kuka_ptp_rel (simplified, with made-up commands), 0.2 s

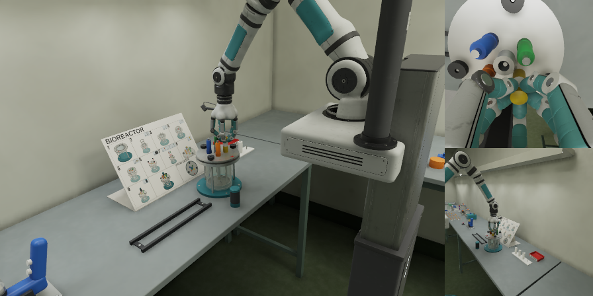R joints 3 33 114 1 33 131, 539 -24 218, 1 1 -100, -71 -70 -1, 13, tips 0 -15 145, 15 -4 145, 9 11 146, -7 12 145, -14 -5 145. Torso joints 859. Base. Camera -220 911 673, 59 -71 -38, -78 -63 -4

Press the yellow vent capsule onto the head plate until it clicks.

PTP_REL {A1 0.04, A2 -0.92, A3 0.24, A4 -0.03, A5 0.66, A6 0.00}
GRIP(14.2)
SET_thumb({thumb_x 0.0, thumb_y -3.6, thumb_z 3.7})
SET_index({index_x 4.1, index_y -0.8, index_z 5.5})
SET_middle({middle_x 2.5, middle_y 3.5, middle_z 6.0})
SET_ring({ring_x -3.3, ring_y 3.6, ring_z 5.9})
SET_little({little_x -3.4, little_y -1.1, little_z 6.4})
